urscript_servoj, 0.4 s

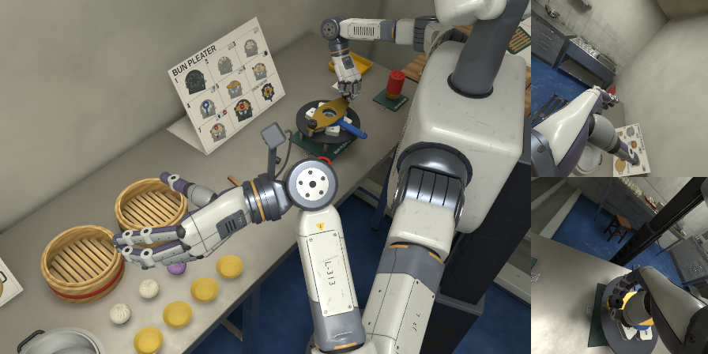R joints 18 66 -29 64 90 -105 -153, 332 -563 133, 0 0 -100, -75 66 0, 23, tips 15 25 125, 24 63 126, 6 64 126, -10 41 66, -21 39 60. L joints -1 74 46 140 36 -96 135, 438 474 666, 97 -4 -22, -3 -100 4, 96, tips 15 12 123, 21 -106 124, 4 -106 125, -13 -107 122, -28 -104 102. Torso joints 888. Base. Camera 158 839 1220, 20 -64 -74, -94 -35 4
servoj([0.3101, 1.1501, -0.5092, 1.1162, 1.5624, -1.8317, -2.6684]) # right
rq_move(193) # right
set_thumb([0.015, 0.025, 0.125]) # right
set_index([0.024, 0.063, 0.126]) # right
set_middle([0.006, 0.064, 0.126]) # right
set_ring([-0.010, 0.041, 0.066]) # right
set_little([-0.021, 0.039, 0.060]) # right
servoj([-0.0259, 1.2875, 0.7944, 2.4443, 0.6221, -1.6755, 2.3485]) # left
rq_move(0) # left
set_thumb([0.015, 0.012, 0.123]) # left
set_index([0.021, -0.106, 0.124]) # left
set_middle([0.004, -0.106, 0.125]) # left
set_ring([-0.013, -0.107, 0.122]) # left
set_little([-0.028, -0.104, 0.102]) # left
set_torso([0.888])
set_base([0.000, 0.000, 0.0000])

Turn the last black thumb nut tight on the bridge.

servoj([-0.1058, 1.2886, -0.2568, 1.1714, 2.0547, -1.3920, -2.0822]) # right
rq_move(237) # right
set_thumb([0.016, 0.038, 0.121]) # right
set_index([0.023, 0.058, 0.123]) # right
set_middle([0.006, 0.057, 0.123]) # right
set_ring([-0.010, 0.041, 0.061]) # right
set_little([-0.020, 0.039, 0.054]) # right
servoj([-0.0241, 1.2908, 0.7940, 2.4428, 0.6242, -1.6765, 2.3500]) # left
set_torso([0.887])
set_base([0.000, 0.000, -0.0001])
